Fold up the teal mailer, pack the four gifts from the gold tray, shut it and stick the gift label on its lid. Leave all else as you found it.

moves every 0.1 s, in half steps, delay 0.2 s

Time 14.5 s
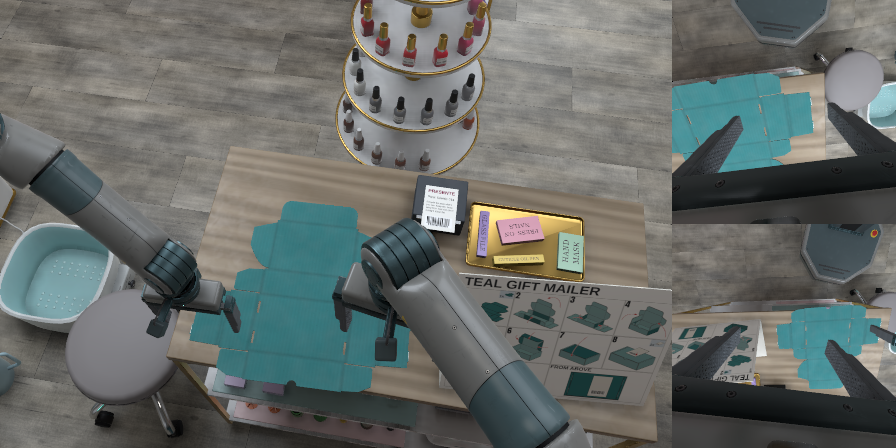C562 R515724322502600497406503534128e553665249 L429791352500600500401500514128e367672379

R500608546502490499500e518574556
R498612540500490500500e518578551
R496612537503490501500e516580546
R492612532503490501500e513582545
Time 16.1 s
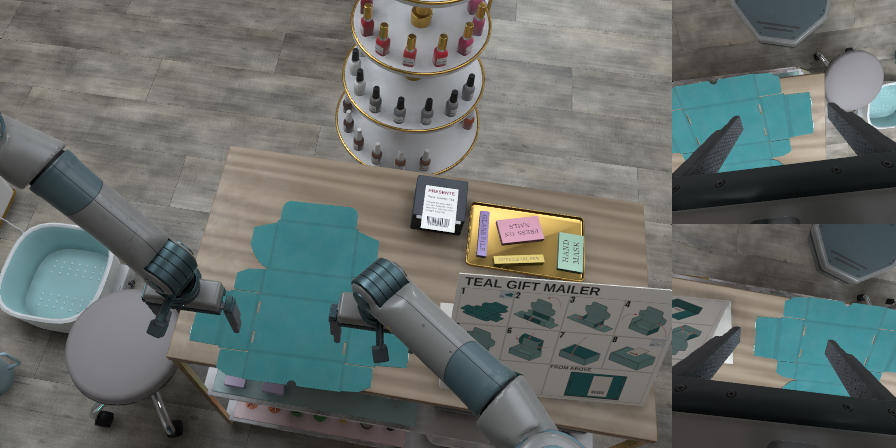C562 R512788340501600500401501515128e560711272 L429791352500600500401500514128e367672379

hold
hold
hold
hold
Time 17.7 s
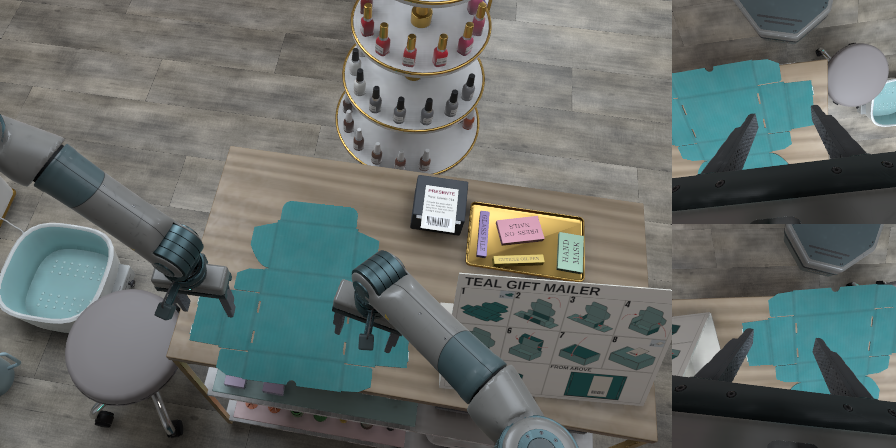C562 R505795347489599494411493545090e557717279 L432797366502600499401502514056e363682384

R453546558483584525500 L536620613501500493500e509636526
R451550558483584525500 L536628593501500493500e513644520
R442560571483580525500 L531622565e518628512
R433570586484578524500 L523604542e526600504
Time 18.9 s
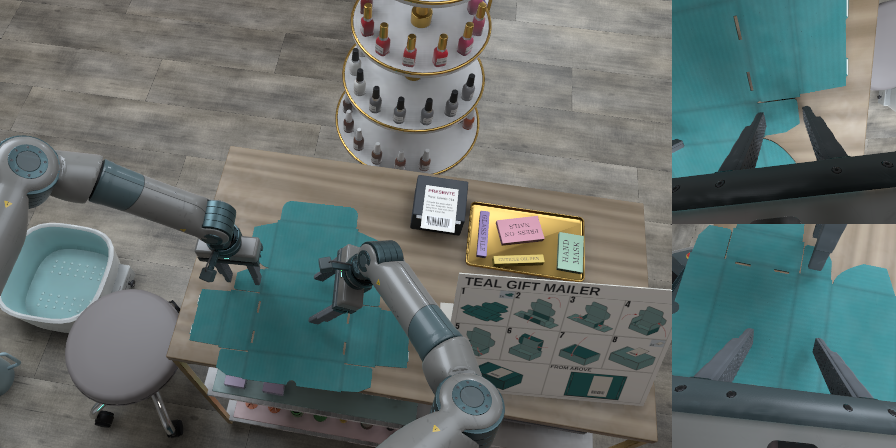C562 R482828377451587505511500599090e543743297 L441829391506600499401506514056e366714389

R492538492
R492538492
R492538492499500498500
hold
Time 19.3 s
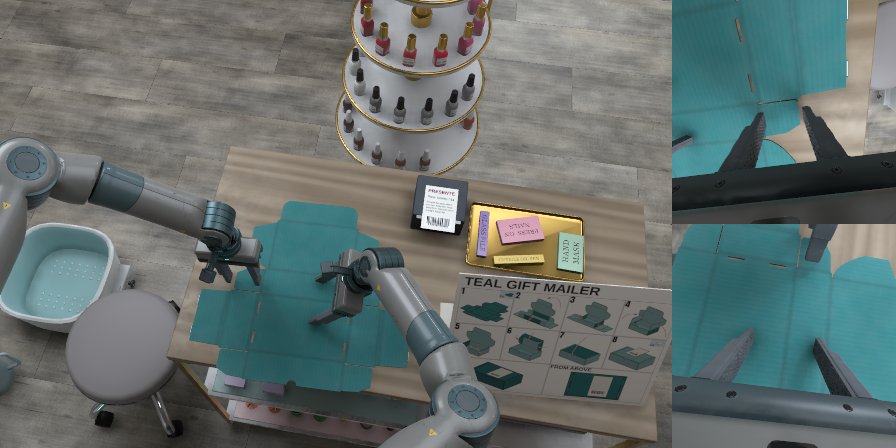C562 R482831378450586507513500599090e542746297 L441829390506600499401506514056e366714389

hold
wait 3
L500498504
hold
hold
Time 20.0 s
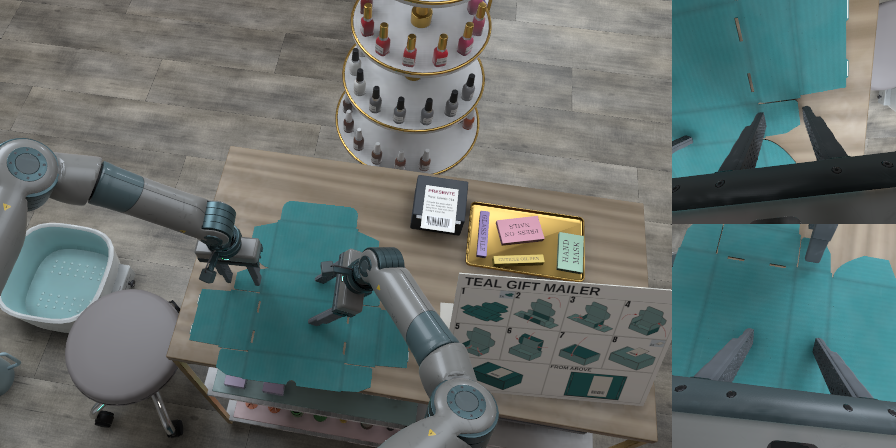C562 R482831378450586507513500599090e541746297 L441829390506600499401506514056e366715389

hold
L498500501
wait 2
L501512502
L503522501
L503526501
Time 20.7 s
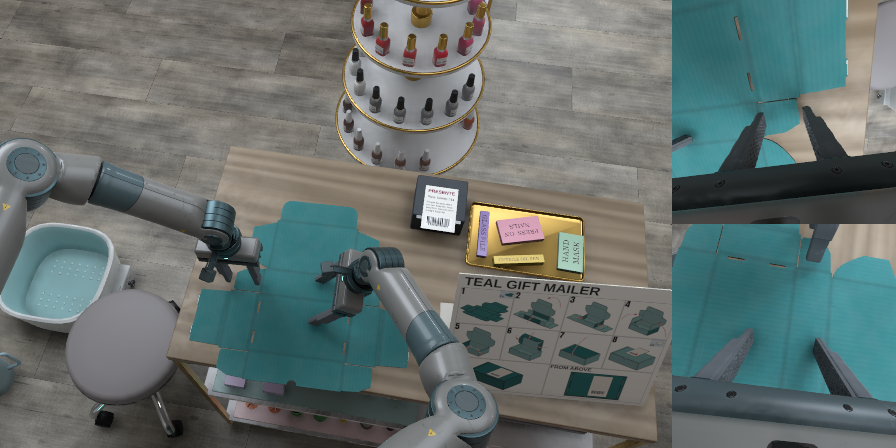C562 R482831378450586507513500599090e541746297 L441829391506600499401506514056e366715389

L503522501
L507514501
L513506499
L513498501
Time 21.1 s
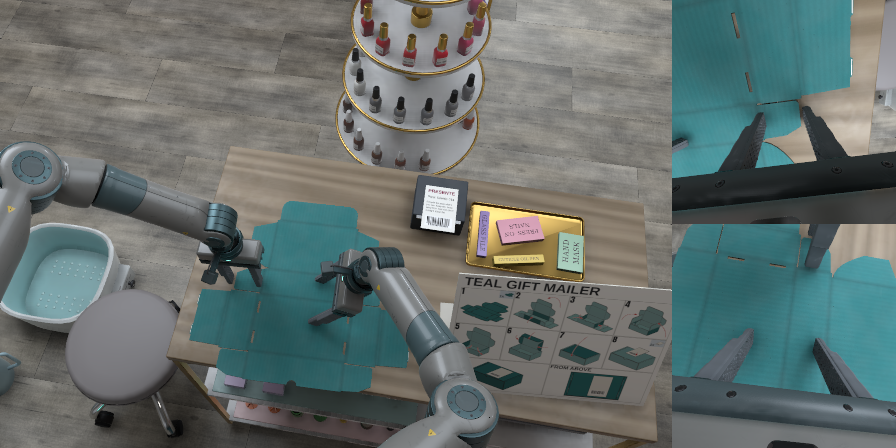C562 R482831378450586507513500599090e541746297 L441832391506600499401506514056e367717389

L513492499
L507484501
L507474501
L511468500
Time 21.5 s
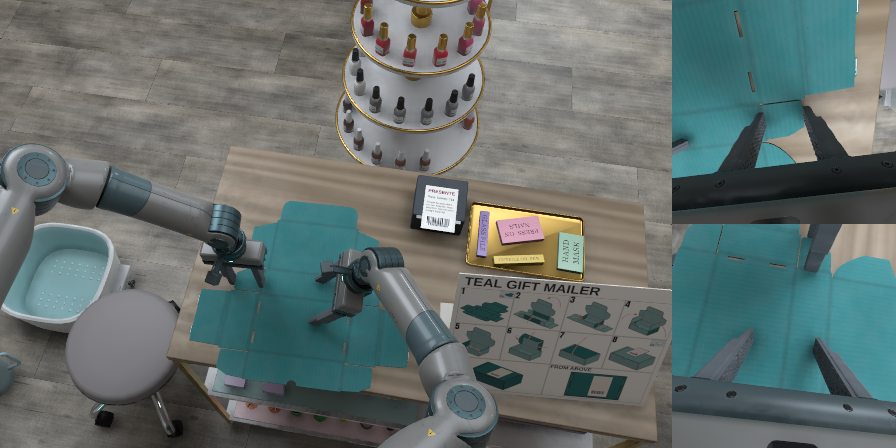C562 R482831378450586507513500599090e541746297 L443832391505600499401505514057e369717388

L515464500
L523460499
L531456497
L543460494
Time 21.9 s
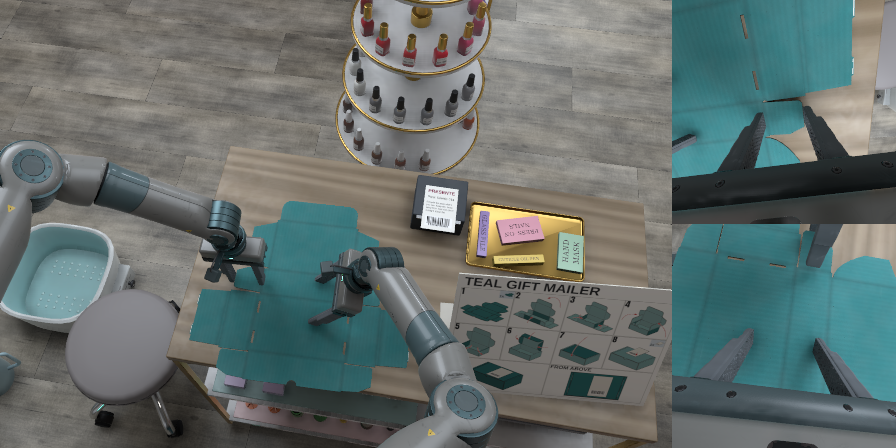C562 R482831378450587507513500599090e541746297 L444827391505600499401505514058e369714388

L552468495500500496488
L560480493499500487500e522494495
L569496492499500477486
L567514493496500467500
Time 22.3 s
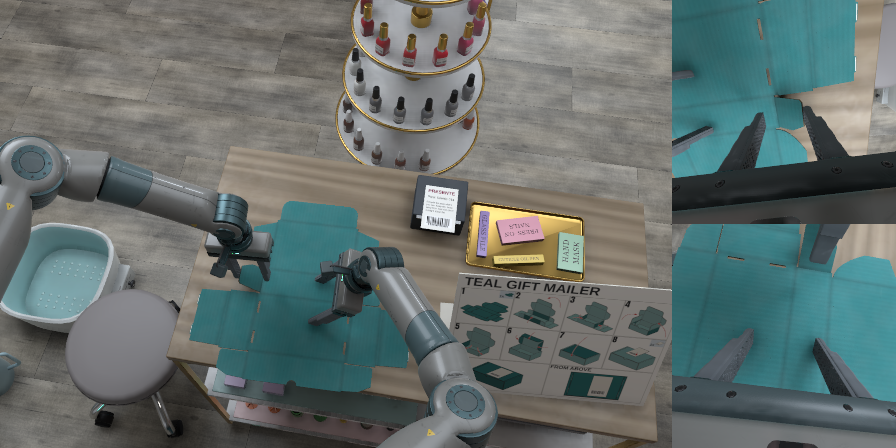C562 R482831378451587507513500599090e541746297 L447821390504600499401504513050e372711388

L560532493493500459493
L548550494493500455500
L536558497494500457500
L531556497496500467500
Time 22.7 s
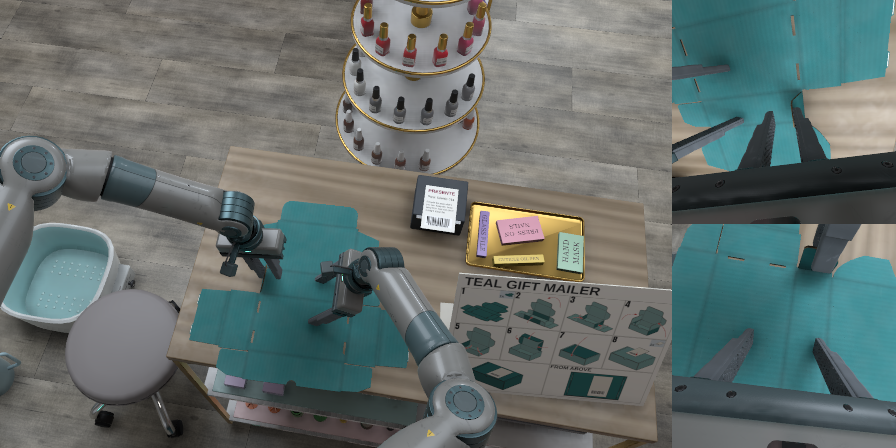C562 R482831378450586507513500599090e541746297 L459818388518598498403518513028e372712388

L527546497
L518536496
L508516499
L494480501
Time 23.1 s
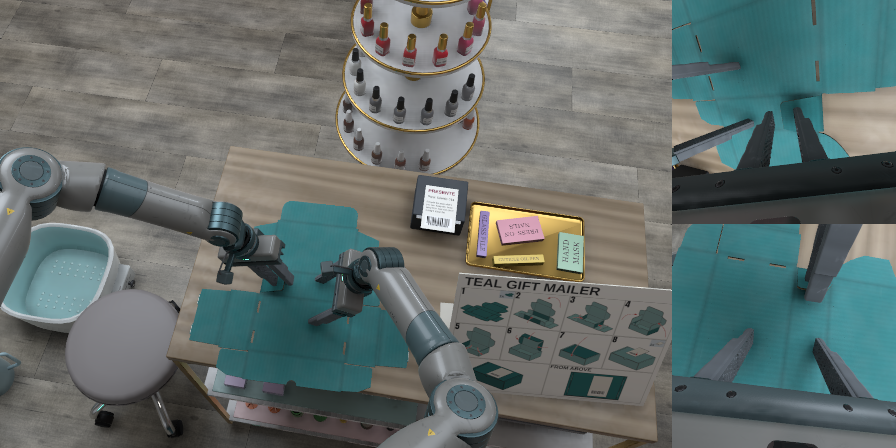C562 R482831378450586507513500599090e541746297 L464827388536593495408537512030e366722389

L480448504501500502500
L467420505502500514500
L459406505504500529526e514406498
L451420488503500531500
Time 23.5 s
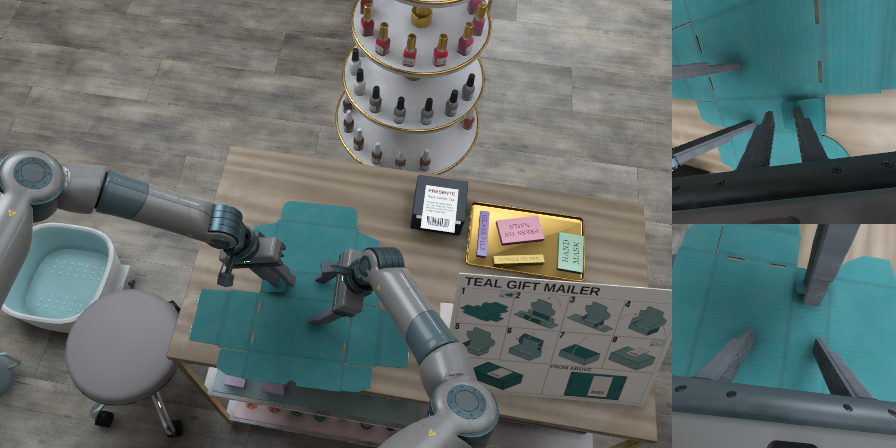C562 R482831378450586507513500599090e541746297 L464826388537593495408537512030e365722389

L437446471502500530500
L411476451502500525500
L387498440501500523500
L371522439501500522500
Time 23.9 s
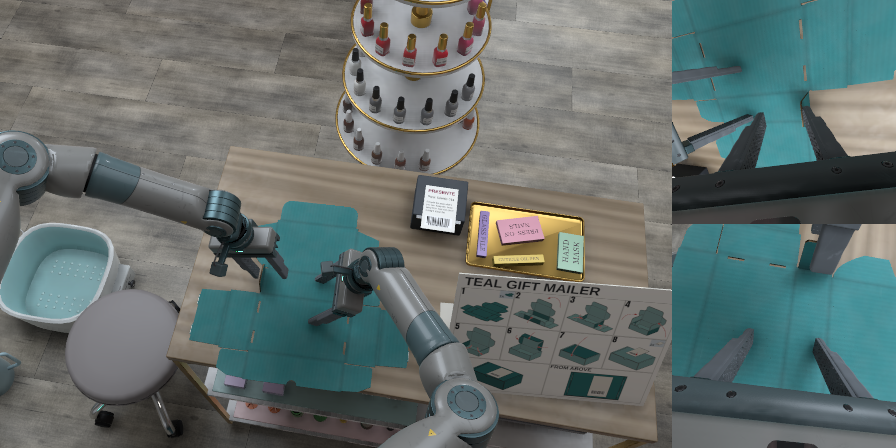C562 R482831378450586507513500599090e541747297 L457813386523597497404523513056e366708389

L366542443502500519500
L374562450500502515500e438534507
L390572458500502511500e438556507
L413574470499500507500e452558506
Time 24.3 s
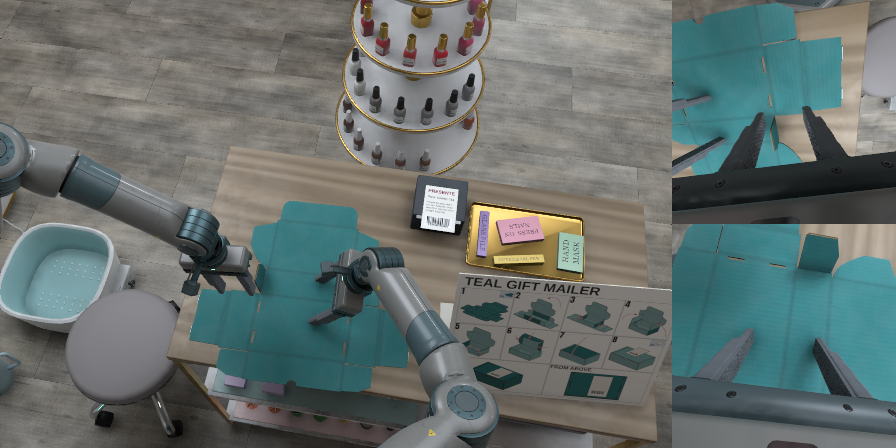C562 R482831378450586507513500599090e542747297 L438815377512599499402512513056e359703389

L439568481500500504500e462562503
L463546490e473548503
L482528495
hold
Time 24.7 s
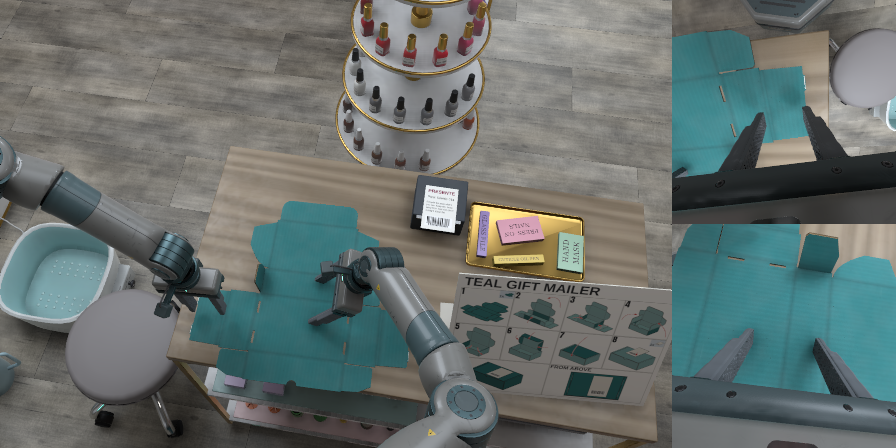C562 R482831378450586507513500599090e541746297 L422826371507600499401507513056e350712390

hold
hold
hold
hold
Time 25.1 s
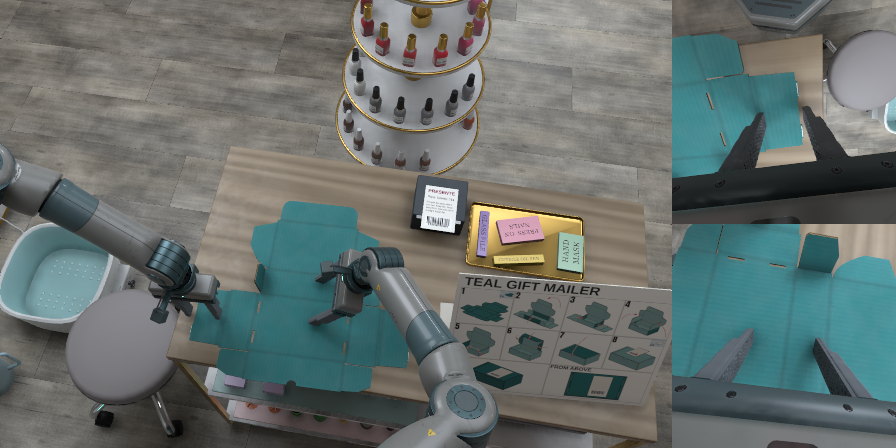C562 R482831378450586507513500599090e541746297 L420829371506600499401506513056e347716390

hold
hold
L500502500
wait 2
L500510500
L503520501
L503524501
L504522500
L509514500
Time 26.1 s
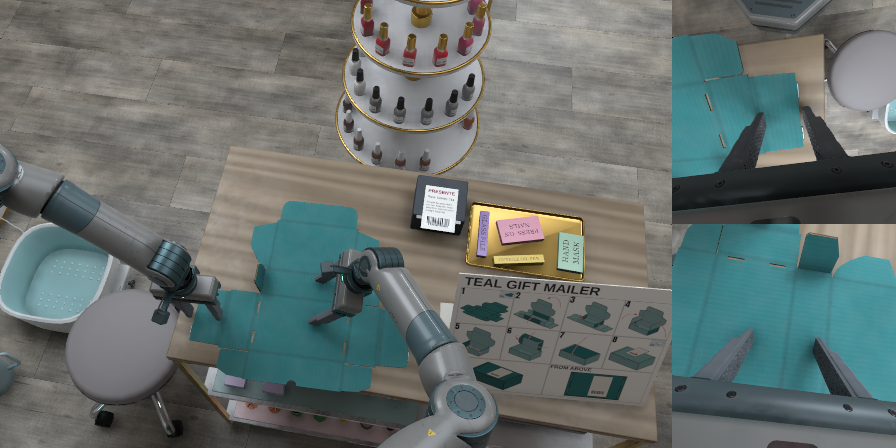C562 R482831378450586507513500599090e541746297 L421831370506600499401506513056e348717390

L513506501
L515500500500500500500
L515494500
L511484500
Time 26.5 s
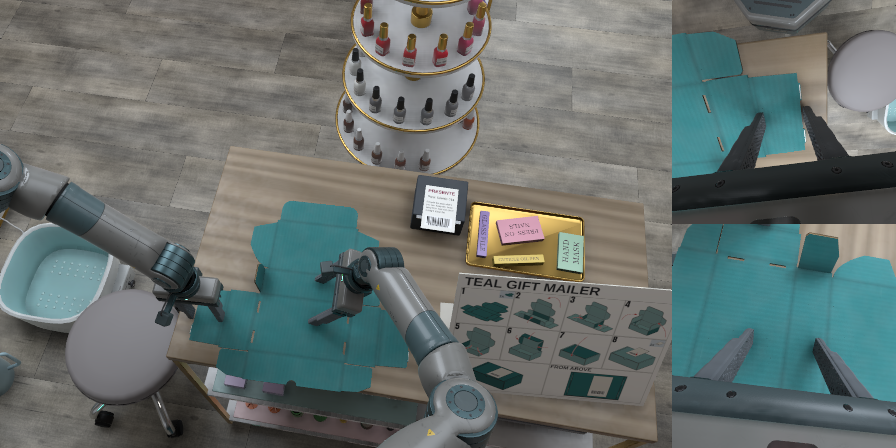C562 R482831378450587507513500599090e541746297 L422833370505600499401505513057e350718390

L511474500
L514466498
L519462498
L527458497
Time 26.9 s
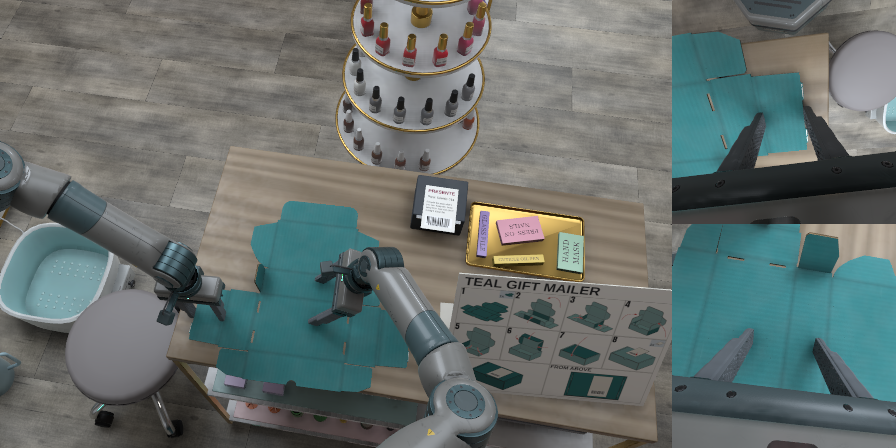C562 R482831378450587507513500599090e541746297 L422830370505600499401505513058e351717390

L535454496e517470499
L552456495e534468498
L564462492
L564474492498500496507
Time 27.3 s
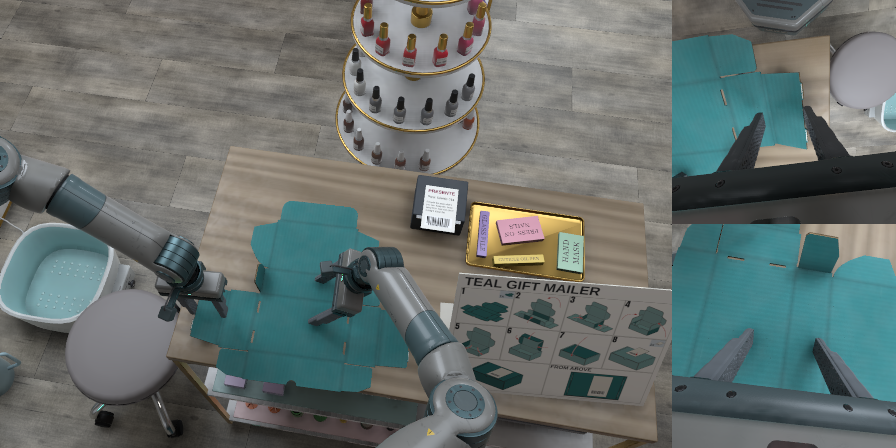C562 R482831378451587507513500599090e541746297 L425824370504600499401504513059e352713390

L553484492499498494500
L522480486497480493500
L498470475497456493500
L490474456498432495510
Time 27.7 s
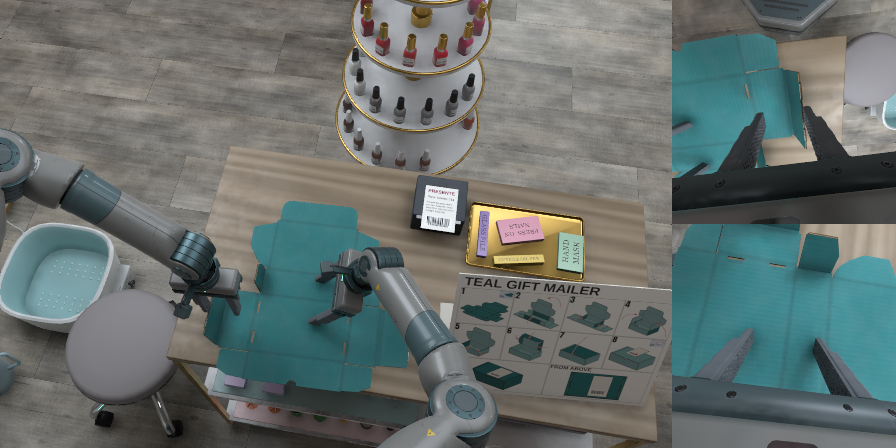C562 R482831378450586507513500599090e541746297 L434817369504600500401504511056e360708389

L497482447499420498500
L515498435500412500490e544510496
L532508429501410502500
L545514428501408502500
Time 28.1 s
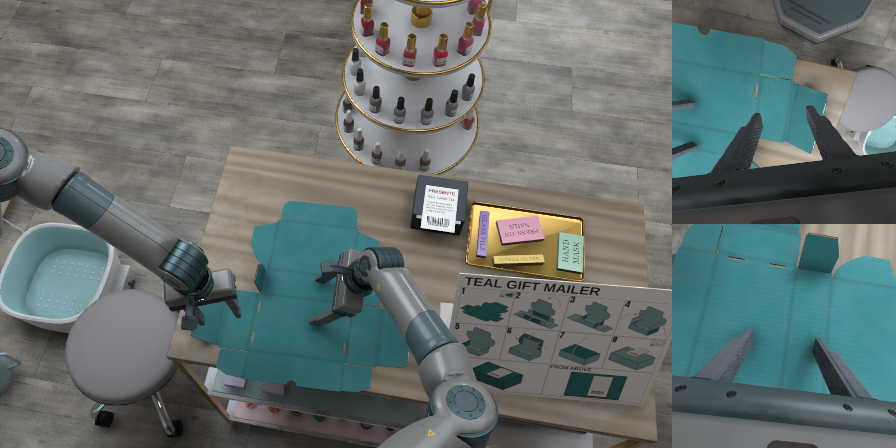C562 R482831378450586507513500599090e541746297 L433814362507600501403507476066e358708389

L553518431501408502500
L563522433501406502500
L571528438500406500500e602552473
L580538443500406500500e604560468
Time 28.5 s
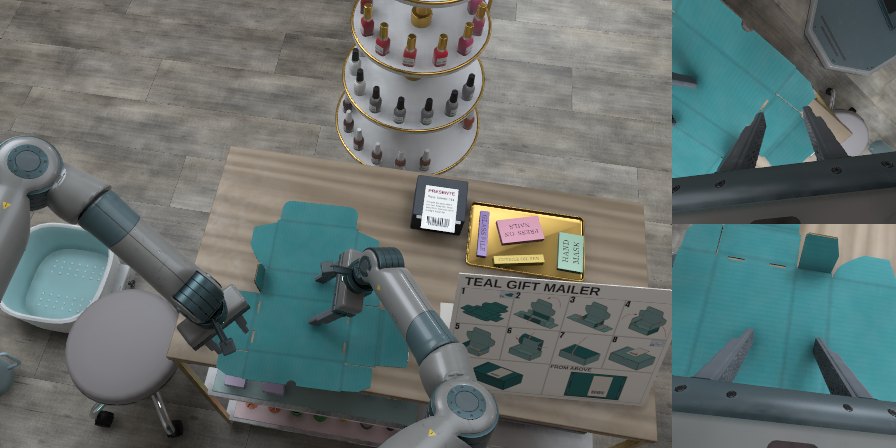C562 R482831378450586507513500599090e541747297 L440816350504600504427506431056e370712388

L582546449500412500500e600564463
L575558461500430500500e584568463
L561556475499452498500e563560468
L538542488501474497500
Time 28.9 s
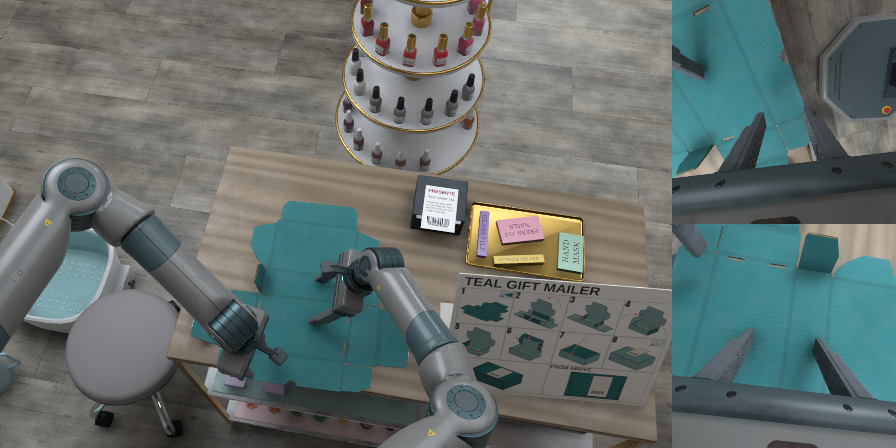C562 R482831378450586507513500599090e541746297 L454824340500600506475506403056e390724382

L517524495
hold
hold
L500502500
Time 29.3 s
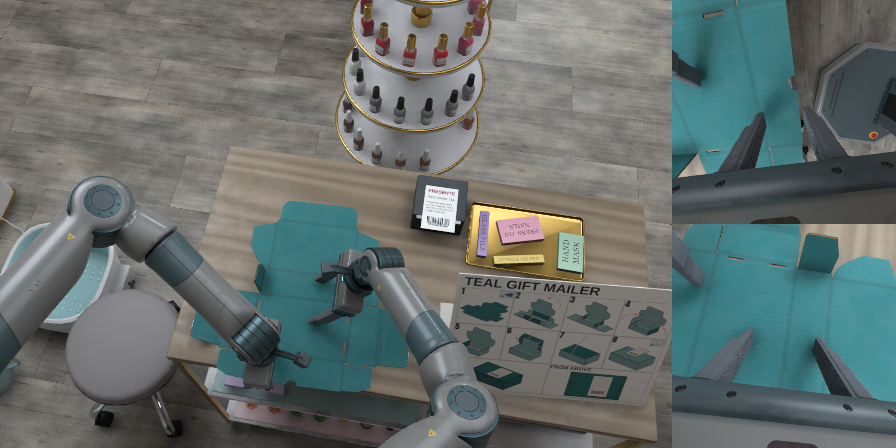C562 R482831378450586507513500599090e541746297 L459829339500600506486506401056e395729379

hold
L499506503
L497516503497500499500
L497522503
L498522505
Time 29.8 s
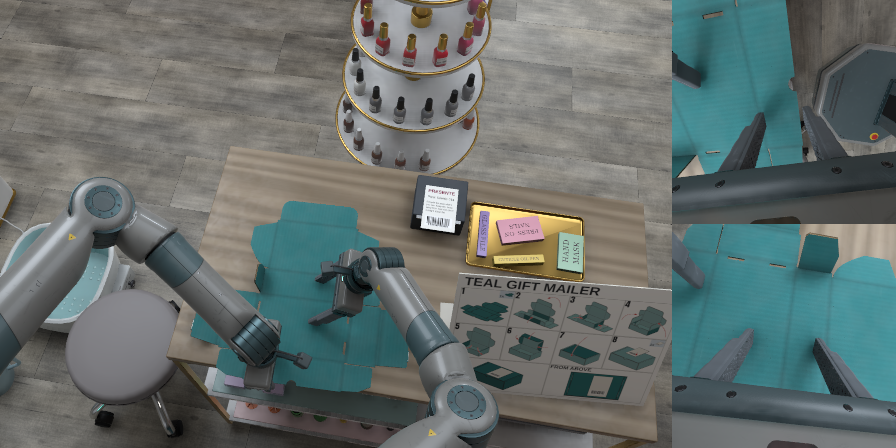C562 R482831378450586507513500599090e541746297 L459830338501600506486506401056e395729379

L500516509
L501510517
L502502519
L501496517
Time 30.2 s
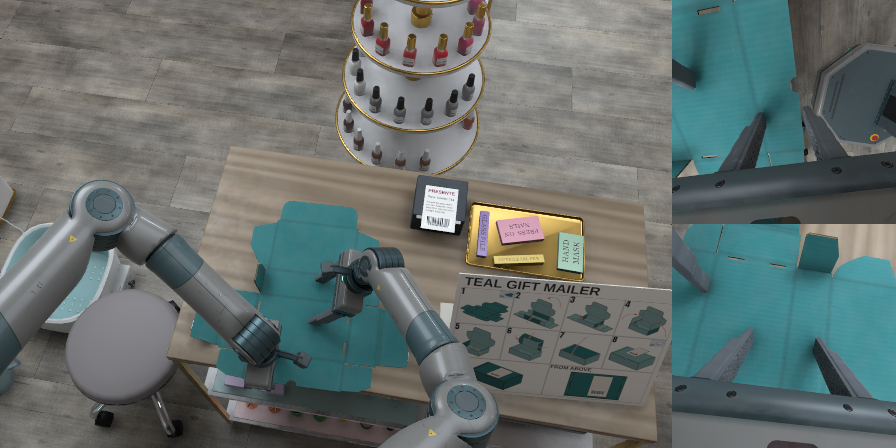C562 R482831378450586507513500599090e541746297 L459833339501600505486505401056e394732379

L500488515
L499480513
L500472515
L502468519
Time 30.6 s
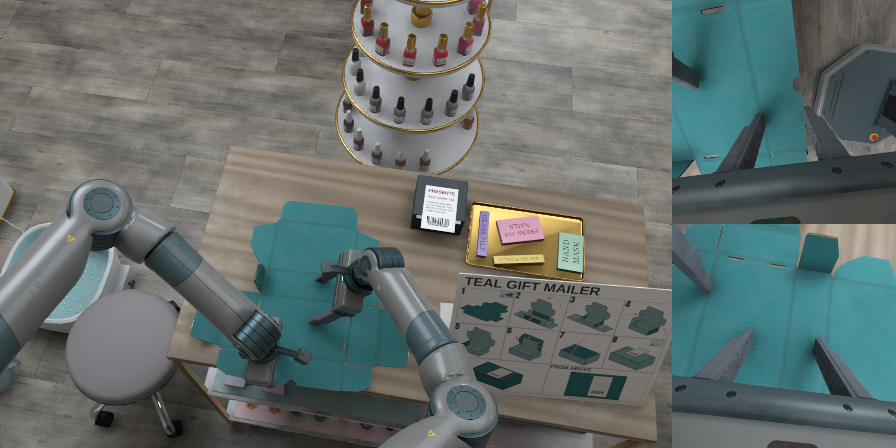C562 R482831378450586507513500599090e541747297 L459832340501600504486504401059e393732380

L504462524504500498500
L505456531
L507454541
L507460551
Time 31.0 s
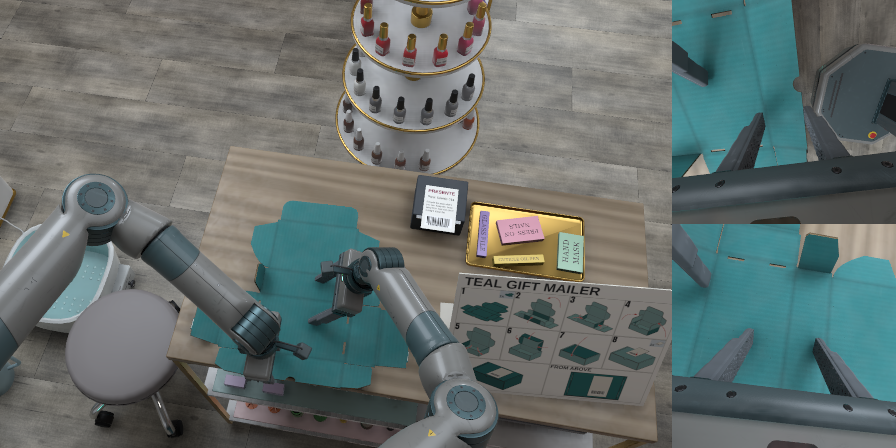C562 R482831378450586507514500599090e541747297 L459826342501600504486504401059e392727381

L508470560508498499491
L510484568518498496500
L509500577531498495486e512472497
L510512572541498493500
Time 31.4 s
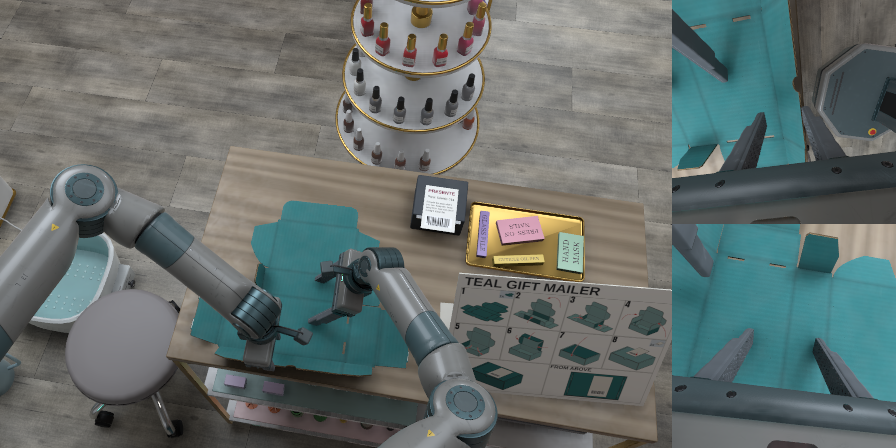C562 R482831378450586507514500599090e541747297 L460820346500600504486504401054e390724382

L508516564547500493500
L507528562551500493500
L504524544535500496500
L500504511506500499500
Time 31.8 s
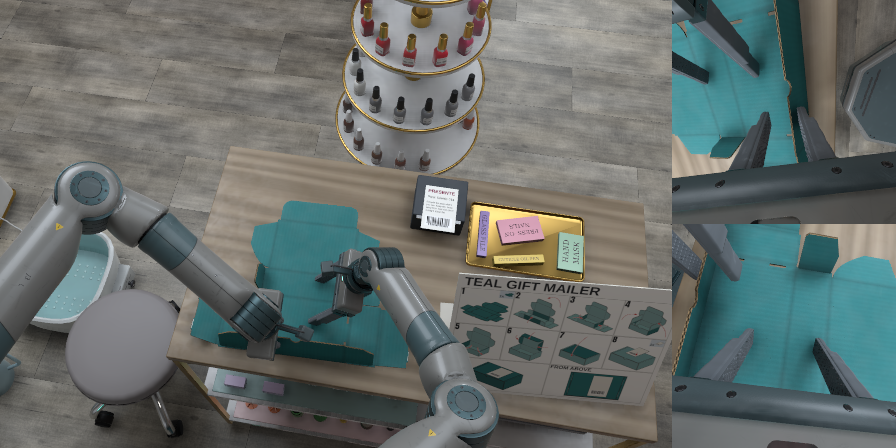C562 R482831378450586507514500599090e541747297 L462821358504597525487525404041e393720381

L495484478479500502500
L493480459467500504500
L491490445469500503496
L490508432475500502500
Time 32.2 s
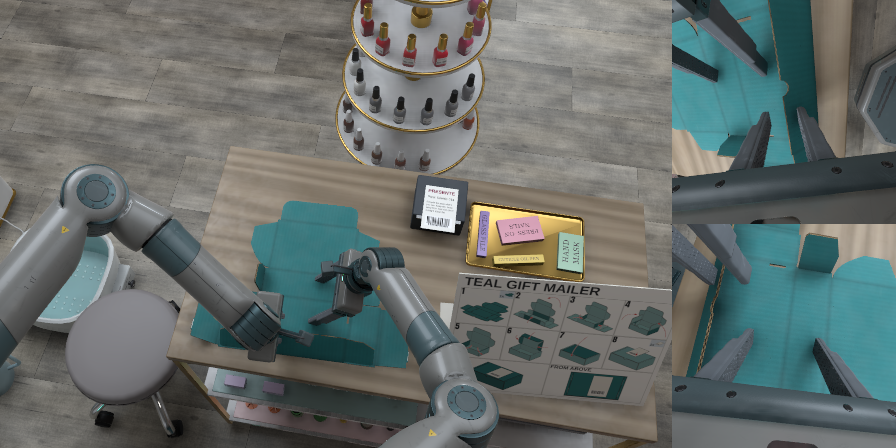C562 R482831378450586507514500599090e541747297 L462822359504596527487528405041e395720380

L490518437484500503500
L492520456
hold
hold
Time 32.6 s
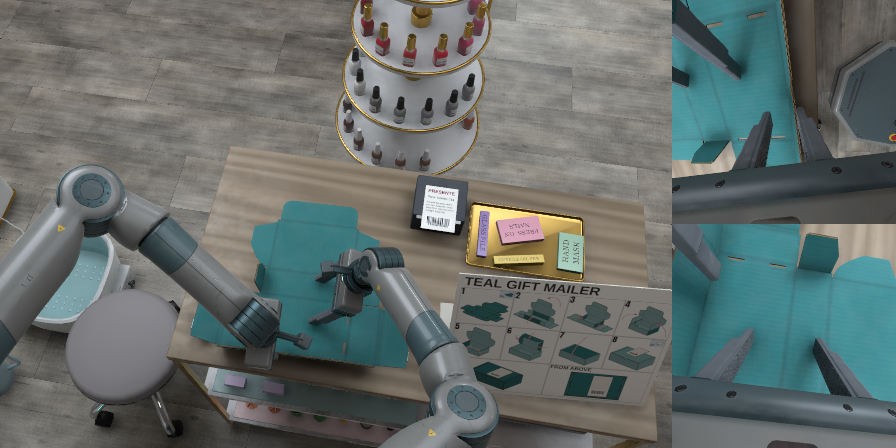C562 R482831378450586507514500599090e541747297 L461823348502599514487514402036e393723381

hold
L498500501499500498464
hold
hold
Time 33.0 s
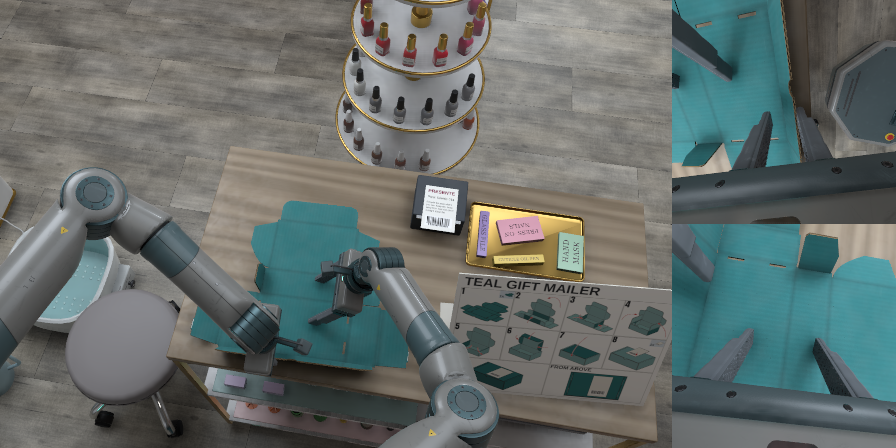C562 R482831378450586507514500599090e541747297 L460824347502599514487514402036e394724380

L499502503
R492534492
R495516493 L500502500498500501500
R496498495
R498482496
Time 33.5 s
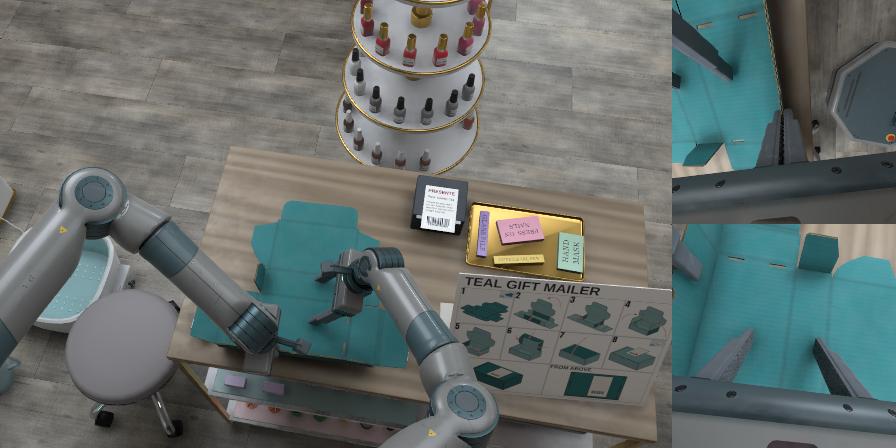C562 R482831378450586507514500599090e541747297 L460824347503599514486514402003e393724381

R497470497 L498502501
R493466499502502499500 L492502501
R488474498 L486502502502502499500
R480488500500506500500 L473502508500506500500e482492508
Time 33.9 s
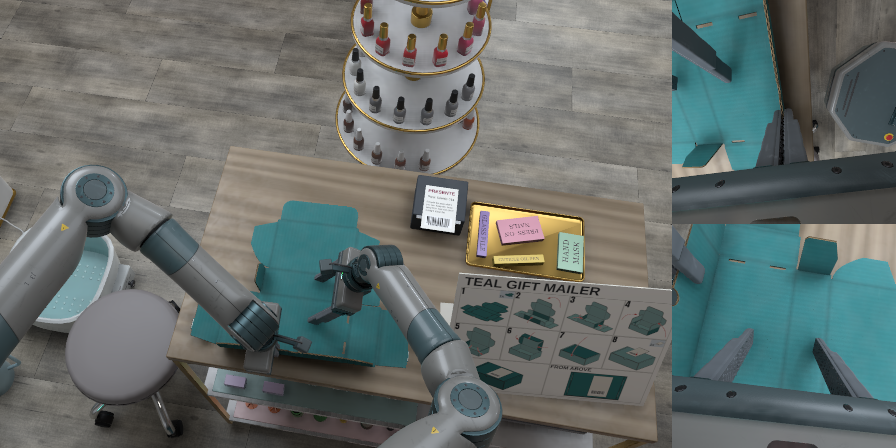C562 R482829378451587506513500599090e542745297 L460824347502599513486513402003e393724381

R471494504500510500500 L460502513500510500500
R461498506500514500500 L445502519500514500500
R453498507500516500500 L433502522500516500500
R445498509500520500500e488496518 L423502525500520500500
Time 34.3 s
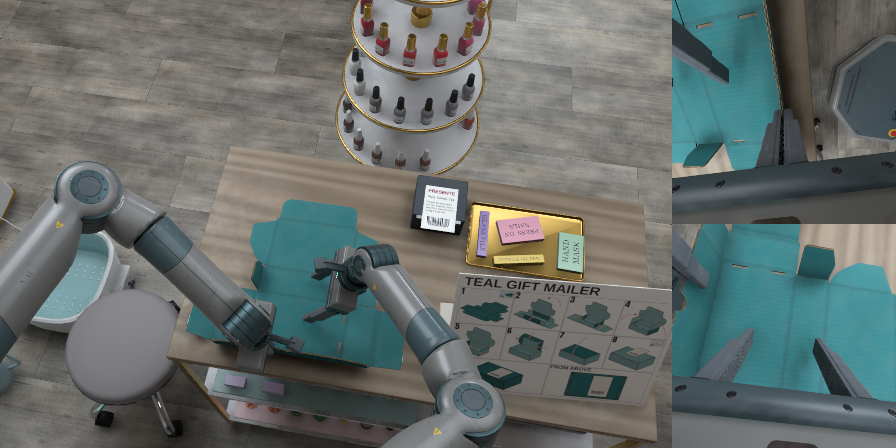C562 R479827378451587509517500598090e543743297 L457824349503599513483514402003e391722382

R441498510500522500500e485496522 L419502529500520500500
R437500510500522500500e484494522 L415504530498522501500
R436500508500522500500 L415504530498522501500
R440500507500522500500 L419504529498520501500
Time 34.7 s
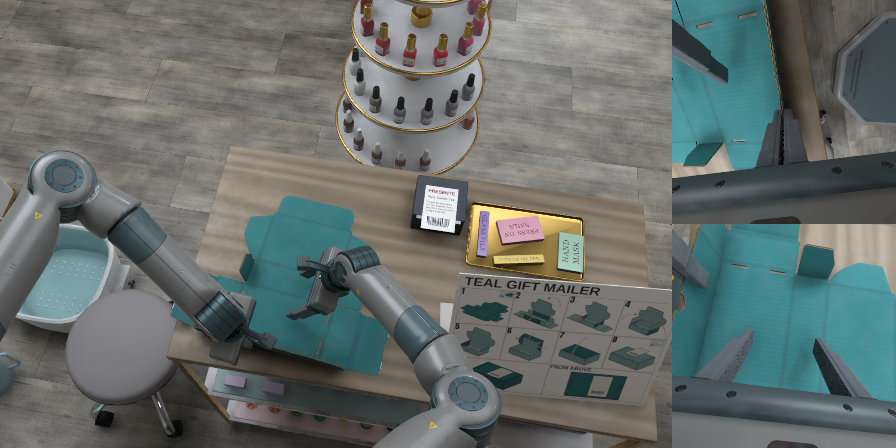C562 R471826380452587514528500596090e542743298 L445824353504599514472514405003e380720386

R442498508500520500500 L424504526500520500500
R449498507501518502500 L432504525500518500500
R457498506501514502500 L443504520500514500500e439488509
R469500503500510500500 L456504515497510499500
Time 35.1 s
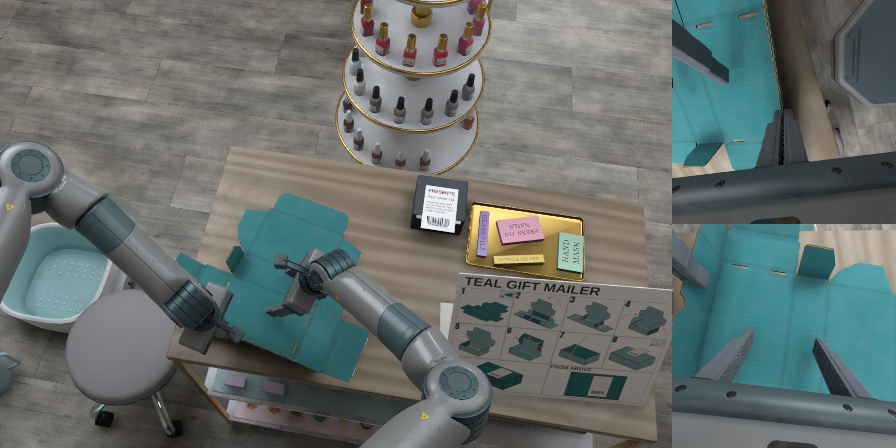C562 R461827381455587519540500592090e539742302 L432824358506599513460514409003e367718389

R477502501500508500500 L470504511498506501500
R487512501 L481504506498504501500
R493524499 L490504502
R497534497
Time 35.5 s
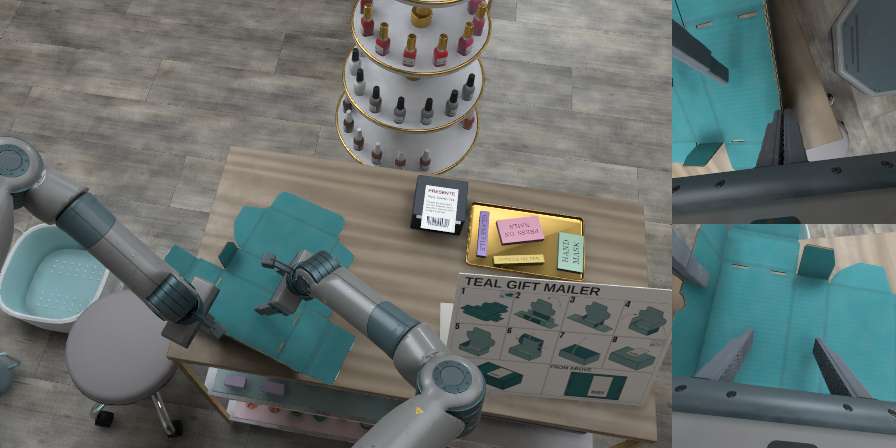C562 R456827382456587522545500589090e537742304 L426824361506599512455514412003e358716390

R497536497
R495536498
R494536496 L497504499500500500531
R494538496 L497502499
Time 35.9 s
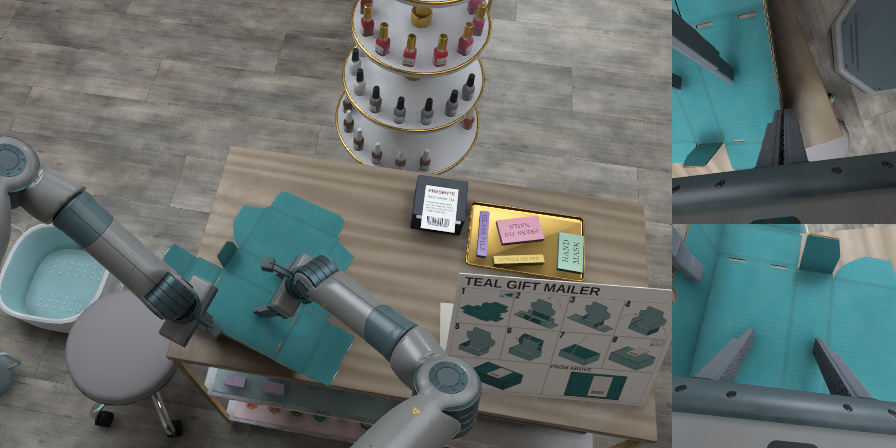C562 R456831382455587523546500589090e536745304 L425824361507599512454514412003e357715390

R494538496499500498500
hold
hold
hold
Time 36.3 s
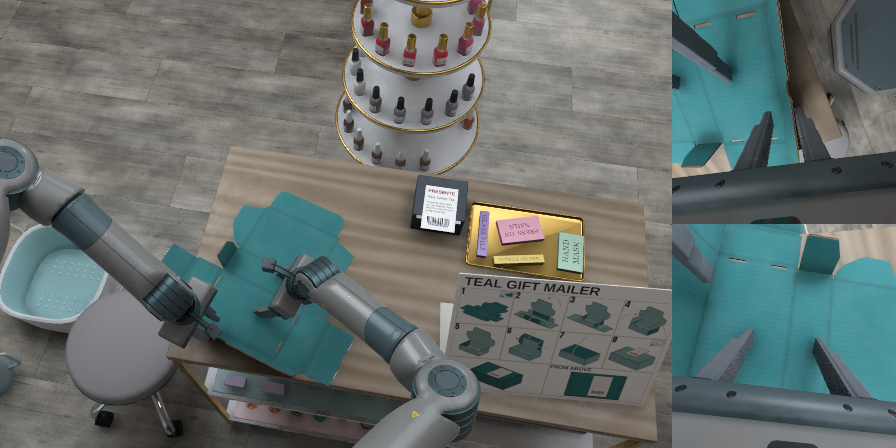C562 R456831382455586523546500589090e536745304 L425824360506599512454514412034e357716390

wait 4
L499498503
hold
L497498503
hold
hold
L498500501
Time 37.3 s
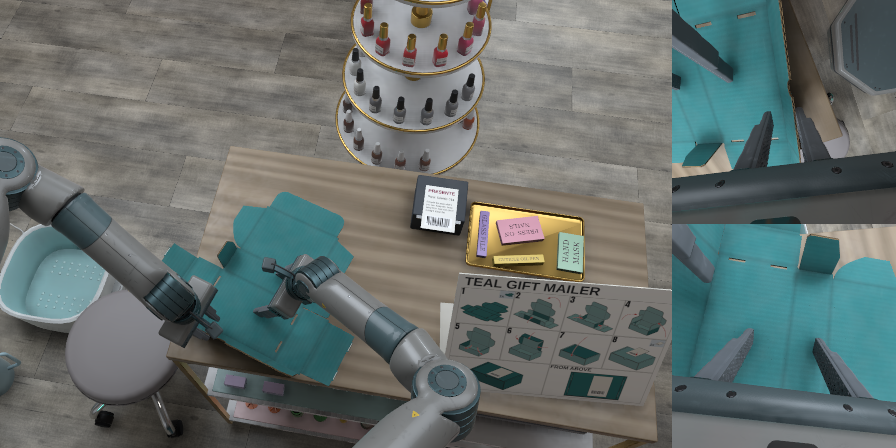C562 R456831382455586523546500589090e536746304 L425824361506599512454514412034e357716390

hold
L499490503500500500506
L500470509
L489454509498500501500
L470448502494500502500
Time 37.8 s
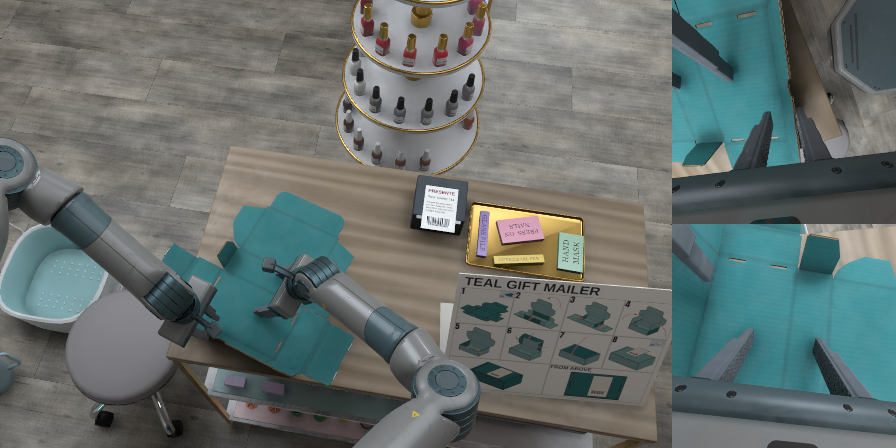C562 R456831382455586523546500589090e536746304 L425823361506599512454514412040e357715390

L444456496485500496500e419452498
L421468495475502483500e354466491
L404480496467502469460e295490476
L393496501461502460500e260518454
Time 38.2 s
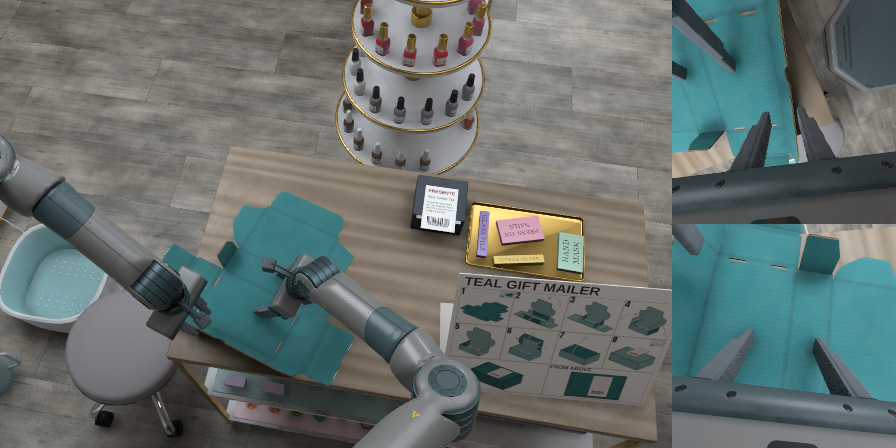C562 R456831382455586523546500589090e536746304 L420815361507599508454510412040e351709390

L392512503459504455500e255536432
L409532507462502453500e282566420
L430550511469502454500e328584420
L462560517481500467500e398576446
